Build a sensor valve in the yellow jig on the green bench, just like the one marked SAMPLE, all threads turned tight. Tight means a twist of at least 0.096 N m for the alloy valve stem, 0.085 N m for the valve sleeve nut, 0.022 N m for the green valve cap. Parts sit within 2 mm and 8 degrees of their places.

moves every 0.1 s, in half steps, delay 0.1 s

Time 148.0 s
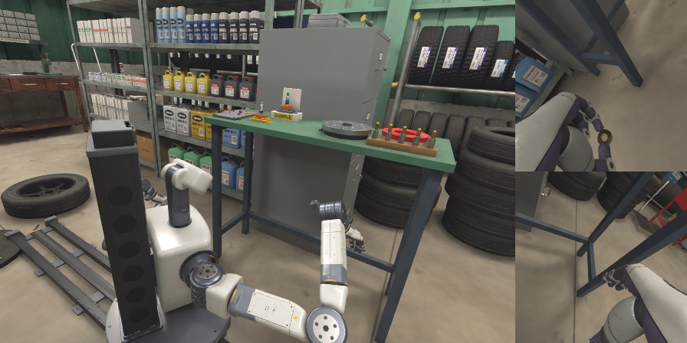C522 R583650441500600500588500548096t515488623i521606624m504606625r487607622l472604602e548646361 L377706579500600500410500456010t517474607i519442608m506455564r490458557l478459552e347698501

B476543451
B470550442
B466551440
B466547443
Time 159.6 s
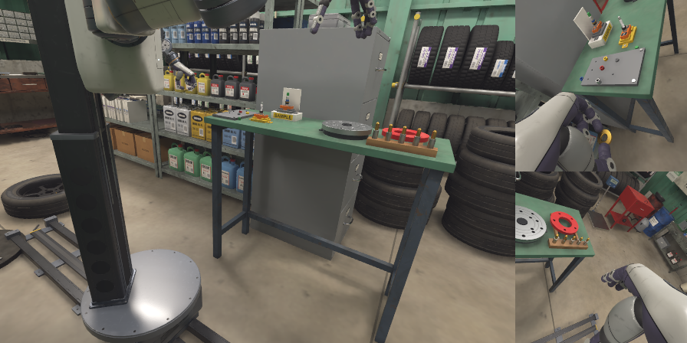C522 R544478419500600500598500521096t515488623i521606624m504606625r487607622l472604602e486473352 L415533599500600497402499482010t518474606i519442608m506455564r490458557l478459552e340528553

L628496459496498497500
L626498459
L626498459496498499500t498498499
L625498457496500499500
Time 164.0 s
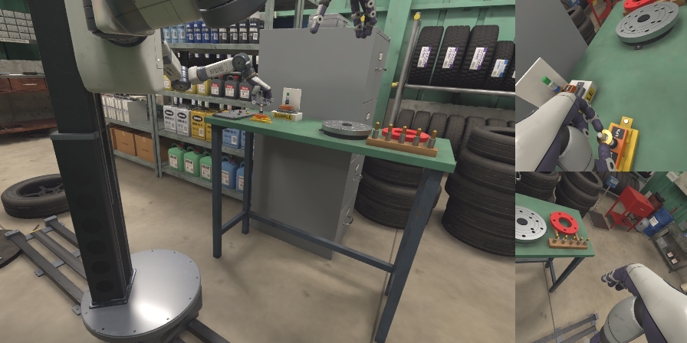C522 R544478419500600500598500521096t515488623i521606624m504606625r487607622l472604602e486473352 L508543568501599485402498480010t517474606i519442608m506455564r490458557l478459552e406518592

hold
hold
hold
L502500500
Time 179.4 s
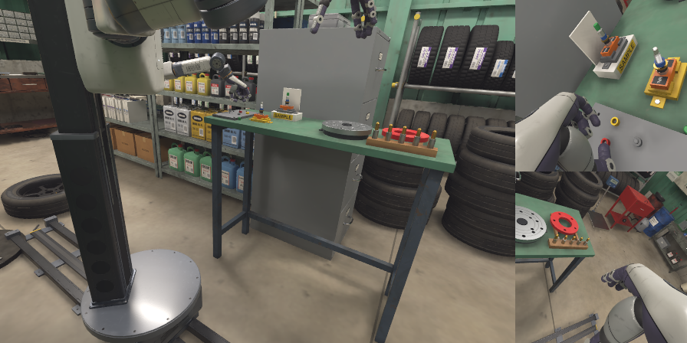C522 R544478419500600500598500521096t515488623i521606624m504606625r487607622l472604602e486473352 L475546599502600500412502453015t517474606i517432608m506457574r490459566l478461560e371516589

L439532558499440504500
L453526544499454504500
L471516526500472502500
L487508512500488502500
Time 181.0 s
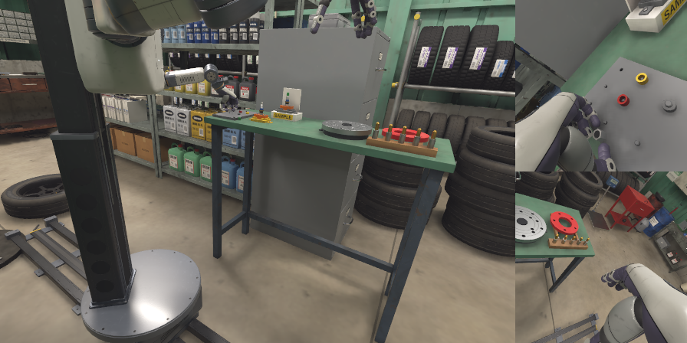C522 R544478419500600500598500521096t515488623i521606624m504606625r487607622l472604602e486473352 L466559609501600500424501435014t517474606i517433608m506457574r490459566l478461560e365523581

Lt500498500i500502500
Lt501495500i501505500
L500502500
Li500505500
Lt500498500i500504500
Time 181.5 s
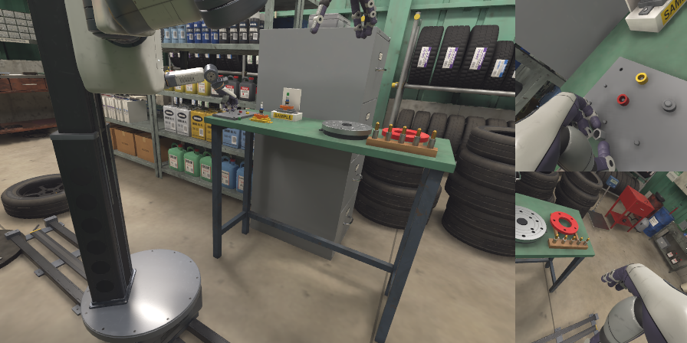C522 R544478419500600500598500521096t515488623i521606624m504606625r487607622l472604602e486473352 L466559609501600500424500434008t518470606i518437607m506457574r490459566l478461560e365523581

Li500504500
Lt500503500i501504501
Li501504501
Li501504500
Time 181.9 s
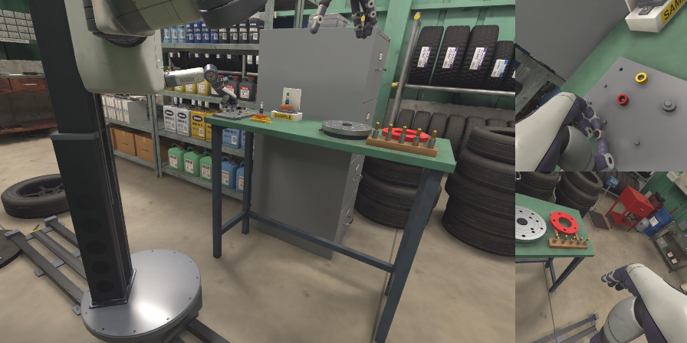C522 R544478419500600500598500521096t515488623i521606624m504606625r487607622l472604602e486473352 L466559609501600500424500434005t518469606i518441607m506457574r490459566l478461560e365523581

Li500505500
Li500505500
Li499500500
Lt500497499i500501499l501500499
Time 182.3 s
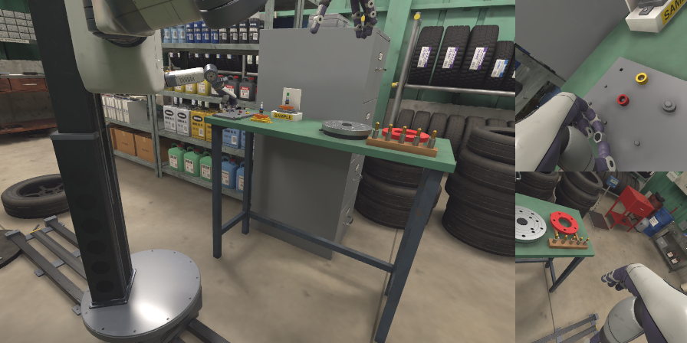C522 R544478419500600500598500521096t515488623i521606624m504606625r487607622l472604602e486473352 L466559609501600500424501434006t518472606i519446608m506457574r490459566l478461560e365523581

Lt500494498i501503498m500500497r500500497l501500497
hold
Li501504498m500500497
Lm500500497r500500497l501499497
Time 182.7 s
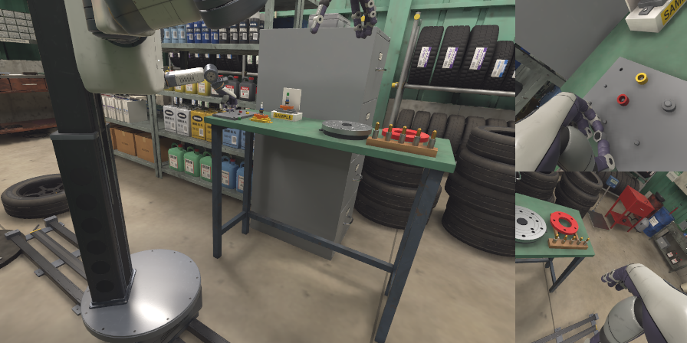C522 R544478419500600500598500521096t515488623i521606624m504606625r487607622l472604602e486473352 L465559608501600500424501434004t518469606i519444608m506457571r490459563l479461557e365523581

L500494502m500500497
L502482500m500500497r500500497
L507466495500492500500m500500497r500500497l500500498
L516454484500482500500e527486521
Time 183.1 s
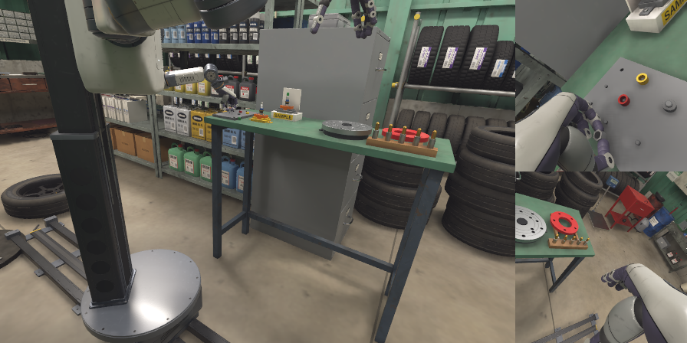C522 R544478419500600500598500521096t515488623i521606624m504606625r487607622l472604602e486473352 L466557608500600500425500434003t518469606i519444608m507457568r491460560l480460554e366523582

L532454468500462502500m500500497r499499497l500500498
L550460449498442502500e593484544
L559466442500430500500e617478549
L555470446502432500500m500499498r500499499l500499499e627496530
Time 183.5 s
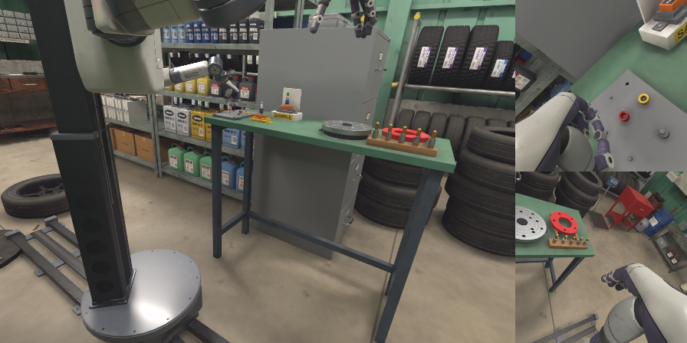C522 R544478419500600500598500521096t515488623i521606624m504606625r487607622l472604602e486473352 L472549601500600499445499416003t518469606i519444608m507457565r490459557l479460552e380520589

L550474451502434500500e631524503
L543480456500446500500
L539482461498460500500m500499499r500499499l500499499e593502500
L532486470498472500500e565436534
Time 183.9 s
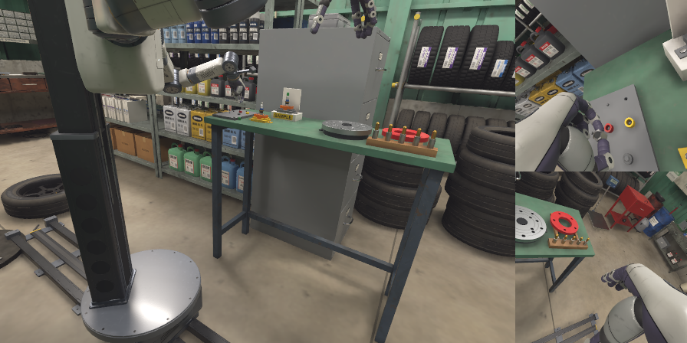C522 R544478419500600500598500521096t515488623i521606624m504606625r487607622l472604602e486473352 L480545593501600501479501402004t518469606i519444608m507456563r490458557l479459551e398523589

L525488477500474500500e553390553
L517490480500472500500e553380548
L517490478498470500500e557394531
L521490477498470500500e561404518
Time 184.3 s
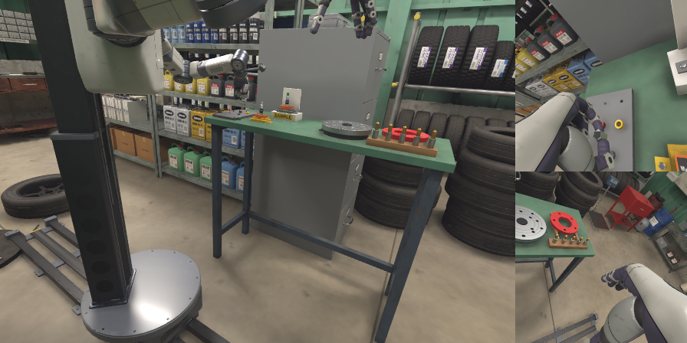C522 R544478419500600500598500521096t515488623i521606624m504606625r487607622l472604602e486473352 L486543588500600501498501400004t518469606i519444608m506455562r490457556l478458551e410508596

L525490475498468500500e568412507
L527488474500468500500e568418499
L527486474500466500500e567430491
L527486474500468502500e565440485
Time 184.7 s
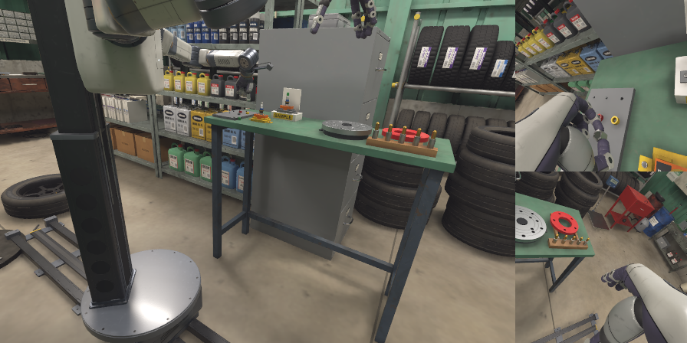C522 R544478419500600500598500521096t515488623i521606624m504606625r487607622l472604602e486473352 L490541584500600500519500402004t518469606i519444608m506455562r490457556l478458551e422491598

L530486470500462502500e574440476
Re500500502 L544480454500446500500e595428459
Re500500502 L557474442500430500500e611424441
L561474440500428500500e604438434
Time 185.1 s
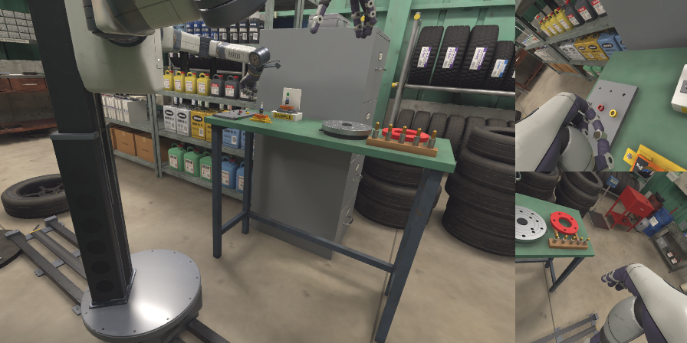C522 R544477419500600500598500521096t515488623i521606624m504606625r487607622l472604602e486473352 L497537576500600501549500413004t518469606i519444608m506455562r490457556l478458551e442475591

L552484449500438500500e585462438
L532504466500458500500e553478457
L516520482500476500500e533488472
L505518493e516494486
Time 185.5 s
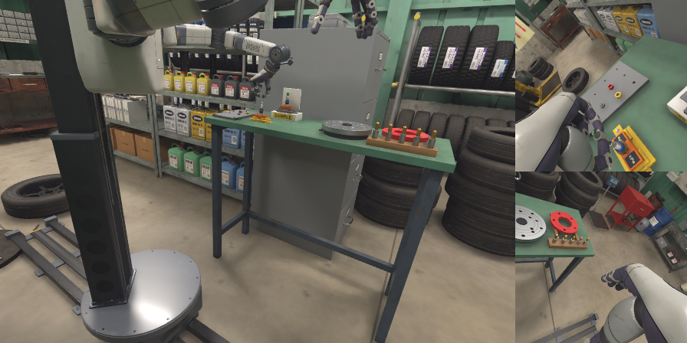C522 R544478419500600500598500521096t515488623i521606624m504606625r487607622l472604602e486473352 L506535568500600501576501435004t518469606i519444608m506455562r490457556l478458551e453470582

L502508498498498500500
L500502500
hold
hold
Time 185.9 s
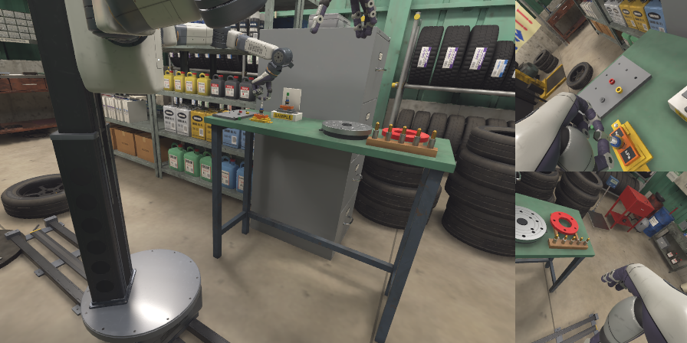C522 R544478419500600500598500521096t515488623i521606624m504606625r487607622l472604602e486473352 L507537567499600500578501438004t518469606i519444608m506455562r490457556l478458551e455469581

L498502500502500502500
L498502500505500507500e511492489
L498506500
L500508500503500506500t499498499i501506497
L500512500e503498496
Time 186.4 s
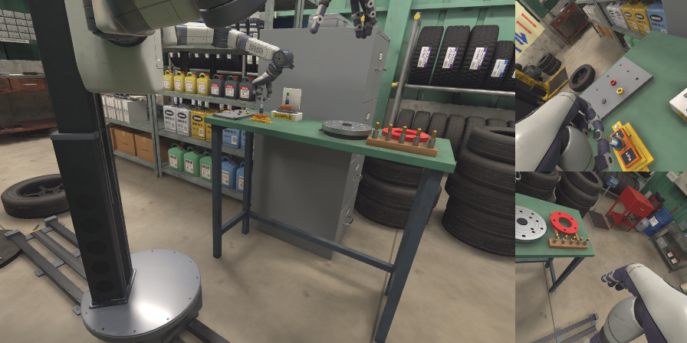C522 R544478419500600500598500521096t515488623i521606624m504606625r487607622l472604602e486473352 L506538567496600503578504438004t518469606i519444608m506455562r490457556l478458551e456469579

L498512502e507492493
L500512500e501490496
L500512500e503494496
L500512500e503496496
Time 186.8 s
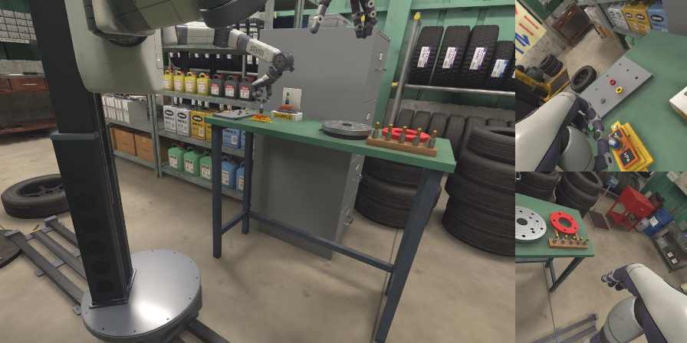C522 R544478419500600500598500521096t515488623i521606624m504606625r487607622l472604602e486473352 L506540567495600503578505438004t518468607i519444608m506455562r490457556l478458551e457468578

L500508500e503492496
L500506500e503492496
L500504500
L500508500
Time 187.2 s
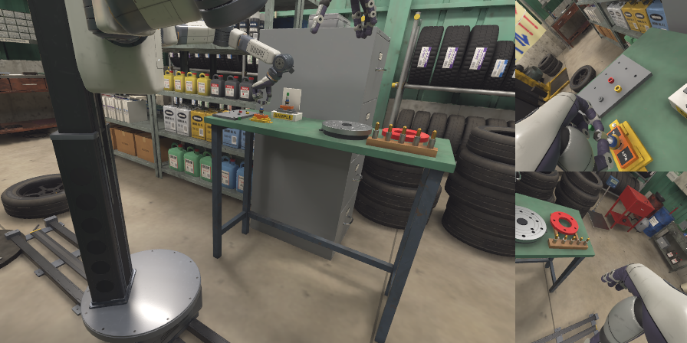C522 R544478419500600500598500522096t515488623i521606624m504606625r487607622l472604602e486473352 L506542567495600503578506438004t518468607i519444608m506455562r490457556l478458551e458467577

L500510500
L500512500
L500512500
L500512500
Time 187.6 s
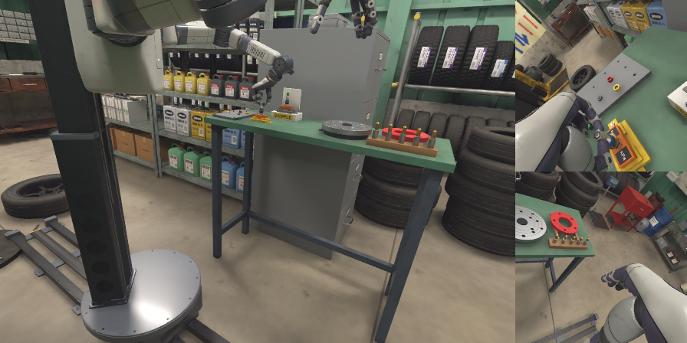C522 R544478419500600500598500521096t515488623i521606624m504606625r487607622l472604602e486473352 L506543567495600503578505438004t518468607i519444608m506455562r490457556l478458551e458467577

L500508500
L500506500
hold
L500504498
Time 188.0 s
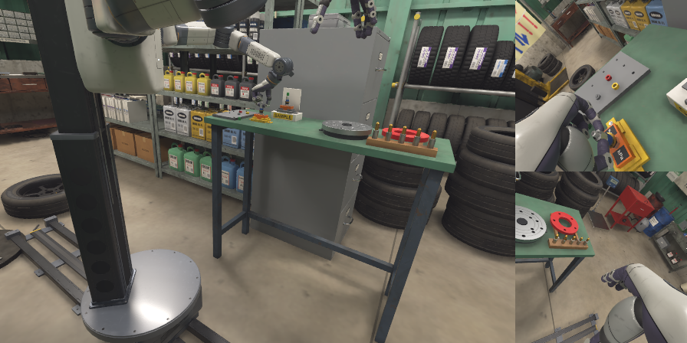C522 R544478419500600500598500521096t515488623i521606624m504606625r487607622l472604602e486473352 L506545567495600503578506438004t518468607i519444608m506455562r490457556l478458551e459468577

hold
L500500500
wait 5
L500500500500502498500
L500500500495514495500t500498498i501508495
L500500500493534491500t500497498i501509495
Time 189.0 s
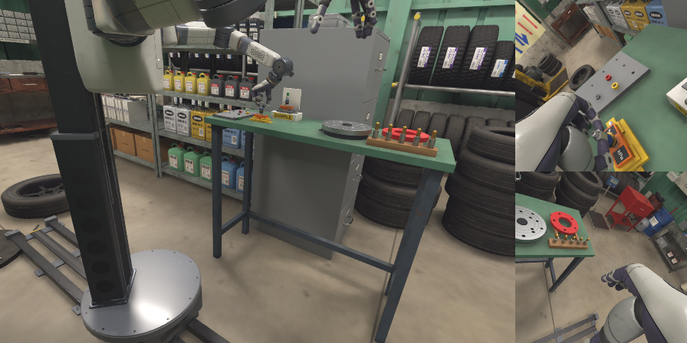C522 R544478419500600500598500521096t515488623i521606624m504606625r487607622l472604602e486473352 L506545567496600503578505438004t518468607i519444608m506455562r490457556l478458551e458468577

L500500502493568493500i501508495
L501502504497598496500e461474529
L503502504500614500500
L503500504500620500500
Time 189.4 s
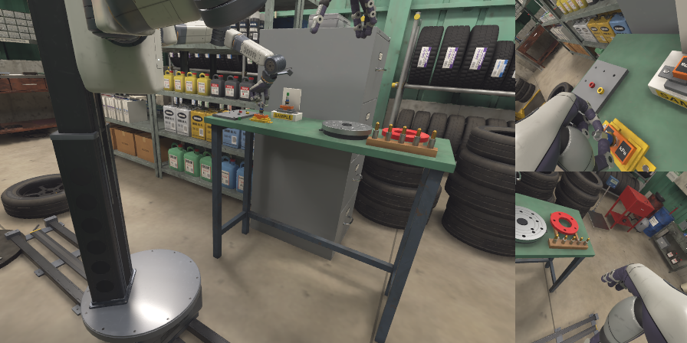C522 R544478419500600500598500521096t515488623i521606624m504606625r487607622l472604602e486473352 L506545568500600500541500409004t519468607i519444608m506455562r490457556l478458551e451464583

L502502502500618500500e426500552
L504502501500618500500
L504502501500620500500e399528560
L504500501500620500500
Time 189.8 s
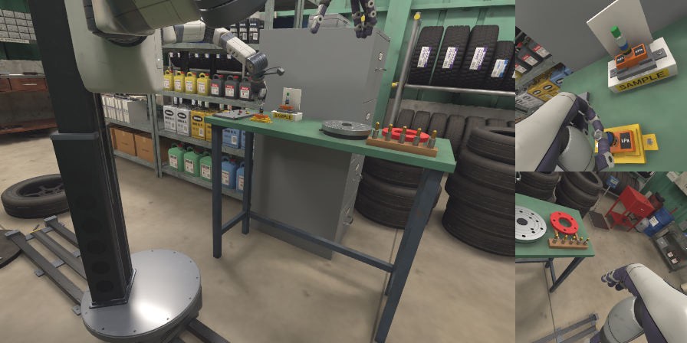C522 R544477419500600500598500522096t515488623i521606624m504606625r487607622l472604602e486473352 L507545568500600500465500406004t519468607i519444608m506455562r490457556l478458551e436465593

L504502499500620500500
L504500499500616498500e396526536
L502500500500588498500
L502500500500558498500
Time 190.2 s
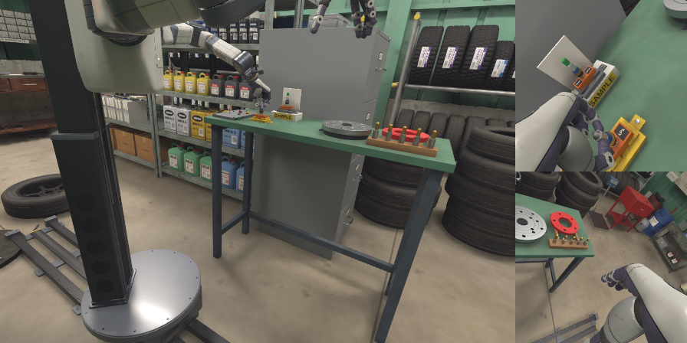C522 R544478419500600500598500521096t515488623i521606624m504606625r487607622l472604602e486473352 L507545568500600500410500457004t519468607i519444608m506455562r490457556l478458551e417470600

L502500500500536500500
L502500500500530500500
L502500500500528500500
L500502500498530500500
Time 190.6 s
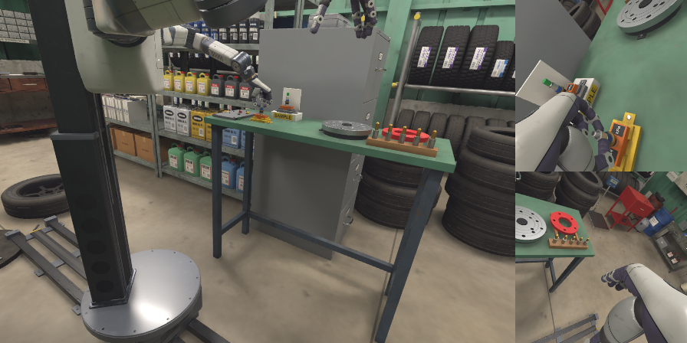C522 R544478419500600500598500521096t515488623i521606624m504606625r487607622l472604602e486473352 L508545568500600500402500481004t519468607i519444608m506455562r490457556l478458551e414471601

L500502500498530500500
L500502500500532500500
L502500498500544500500
L502500498500556500500
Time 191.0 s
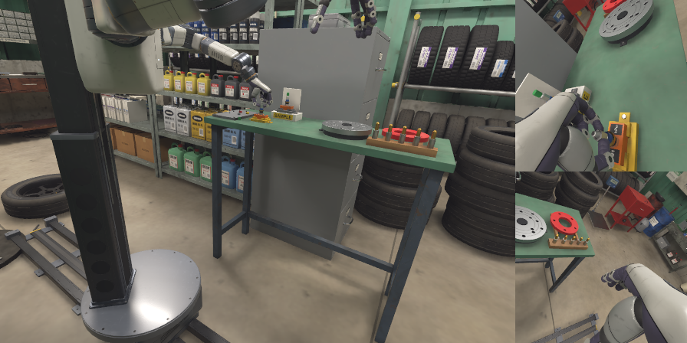C522 R544478419500600500598500521096t515488623i521606624m504606625r487607622l472604602e486473352 L508545568500600500400500502004t519468607i519444608m506455562r490457556l478458551e412470601

L502502498500566500500
L502502500500570500500e504516501
L502500498500572500500
L500500498500574500500t498497497
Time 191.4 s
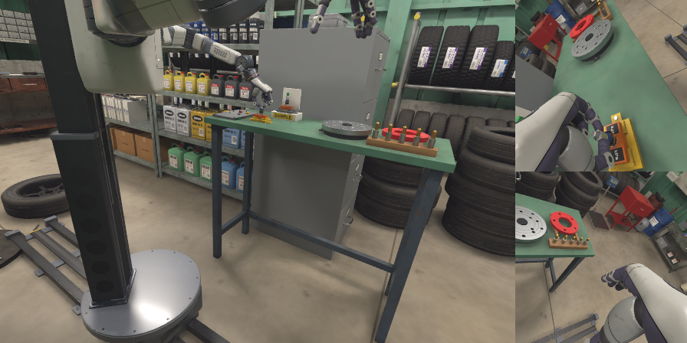C522 R544477419500600500598500522096t515488623i521606624m504606625r487607622l472604602e486472352 L508545568500600500409500542004t519468607i519444608m506455562r490457556l478458551e413473601

L499500496500582500500
L499500496500594500500
L501500494498604498500
Re500502500 L499500496498612498500e587514472
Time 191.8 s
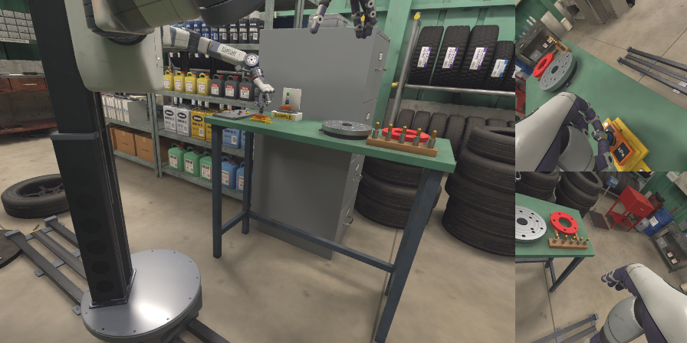C522 R544478419500600500598500521096t515488623i521606624m504606625r487607622l472604602e486472351 L508545567499600501438499579004t518468607i519444608m506455562r490457556l478458551e418475600

L499500496500618500500
L497500496502620500500
L497500496502622500500e604504448
L498500498500622500500
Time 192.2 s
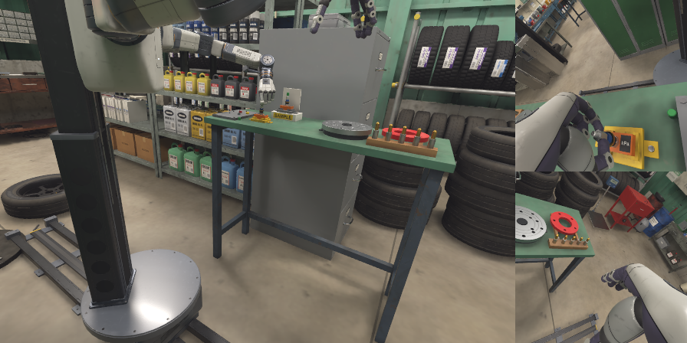C522 R544478419500600500598500521096t515488623i521606624m504606625r487607622l472604602e486473352 L508545566501600500508500600004t518468607i519444608m506455562r490457556l478458551e435478594

L496500501502622502500
L496500501502622502500e574492446
L498500500502610500500
L500500502502574500500
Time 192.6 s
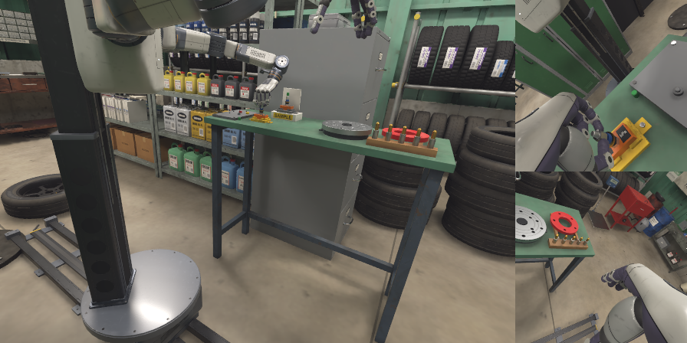C522 R544478419500600500598500521096t515488623i521606624m504606625r487607622l472604602e486473352 L507545566500600499582501558004t518468607i519443608m506455562r490457556l478458551e453478582

L500500502504534499500
hold
hold
hold
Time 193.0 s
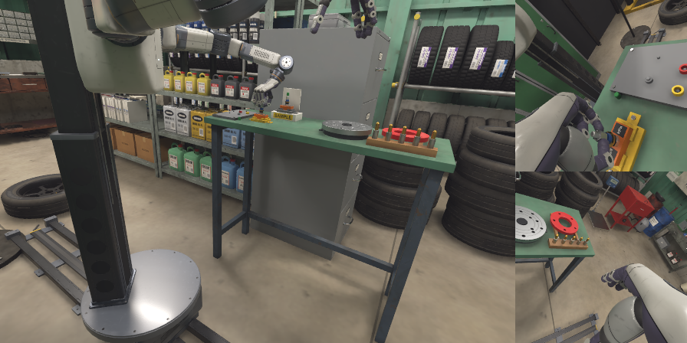C522 R544478419500600500598500521096t515488623i521606624m504606625r487607622l472604602e486473352 L507545566500600500593500537004t518468607i519443608m506455562r490457556l478458551e455477581

hold
L502500502t499498499i501506497
L503500504500498500500t499499499i500502499
L503498504500490500500t500501500i500499500
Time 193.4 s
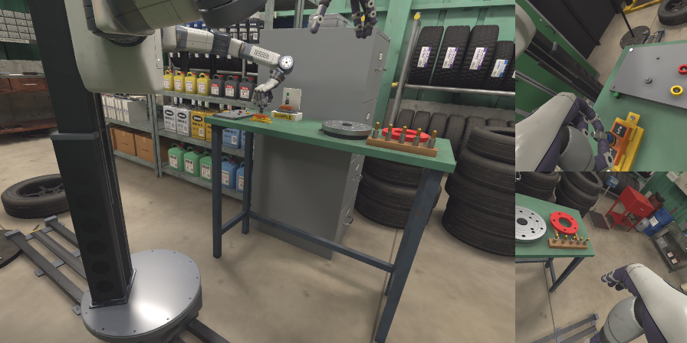C522 R544478419500600500598500521096t515488623i521606624m504606625r487607622l472604602e486473352 L507545567500600500593500537004t518468607i519443608m506455562r490457556l478458551e455477581

L500498502500476500500t500504500i500497500
L500498502500442500500t500506500i500494500m500500501e479500521
L500500502500408500500t500506500i499491499m500501505r500502503l500501501
L502500502500384500500t500500499i499494499m500501506r500502506l500502505
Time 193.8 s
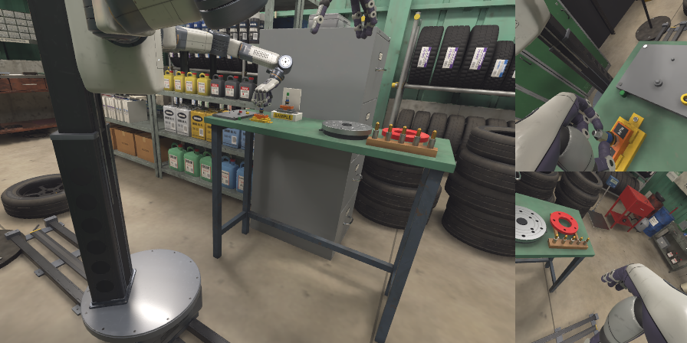C522 R544478419500600500598500521096t515488623i521606624m504606625r487607622l472604602e486473352 L507545567500600500581500559011t518473607i519439608m506455563r490458556l478458551e453478582

L502500502498380500500m500500506r500501505l500501504e420502555
L500500502498378500500m500500506r500500503l501501506
L500498502500378498500i500501500m500501505r500500502
L500498502500378498500m500501504r500500502l501501504e392490553
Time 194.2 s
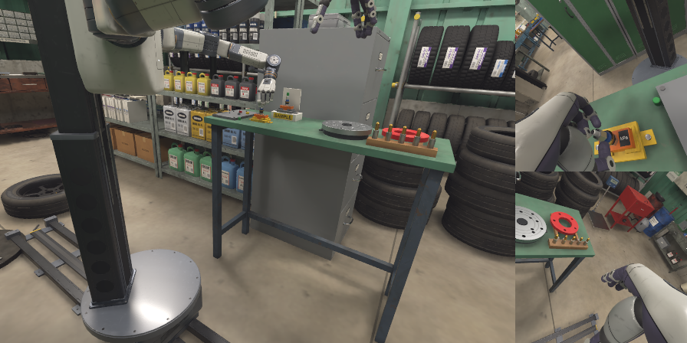C522 R544478419500600500598500521096t515488623i521606624m504606625r487607622l472604602e486473352 L508545567499600500517500599012t518472606i518434607m506456571r490459562l478460556e440478592

L500498502500378498500r500500502l500500502
L498500502498386498500r500500502
L498500502500396498500r500500502l500500501e420480521
L498500502500406498500
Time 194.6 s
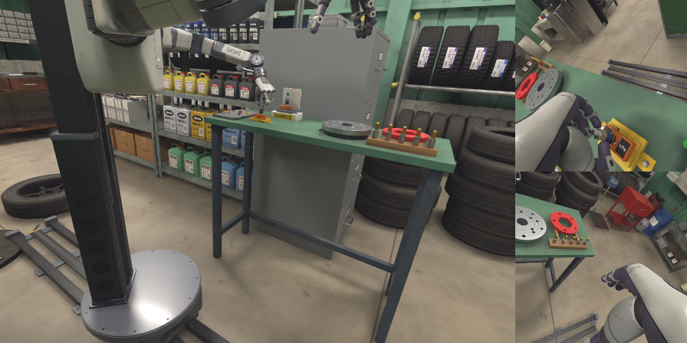C522 R544478419500600500598500522096t515488623i521606624m504606625r487607622l472604602e486473352 L507545568499600500443499582011t518472606i518435608m506457574r490459564l478461559e421476600

Re498498498 L500498500500418498500r500500501e459472507
L498500498500424500500
L500500498500428500500
L500500498500428500500e482510504
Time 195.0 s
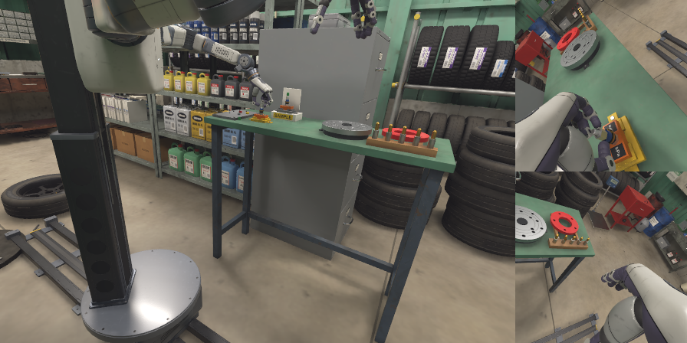C522 R544478419500600500598500521096t515488623i521606624m504606625r487607622l472604602e486473352 L507545568499600500407499537011t518472606i518435608m506457574r490459565l479461560e411471602

L500500500500426498500
L498500502500424500500
L500498502500418500500
L500500502500408500500
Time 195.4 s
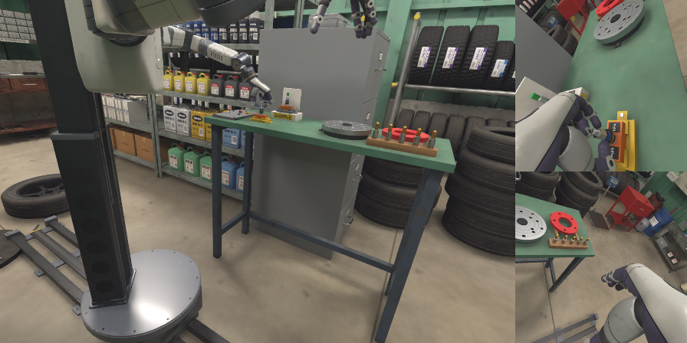C522 R544478419500600500598500521096t515488623i521606624m504606625r487607622l472604602e486473352 L507545568499600500401499489011t518472606i518435608m506457574r490459565l479461560e411474602

L500500500500396498500
L500500500502386498500
L500500500502382500500e599502471
L500500500500378502500
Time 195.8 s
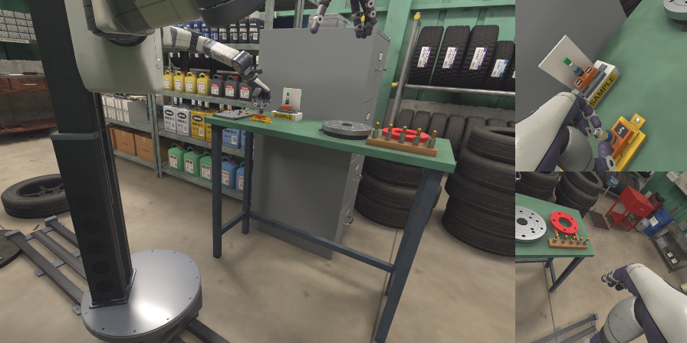C522 R544478419500600500598500521096t515488623i521606624m504606625r487607622l472604602e486473352 L506545568500600499425500434011t518472606i518435608m506457574r490459565l479461560e420475600

L500500498500378502500e609500453
L497500496500376502500
L497500496500378502500
L497502496500378502500e580508451
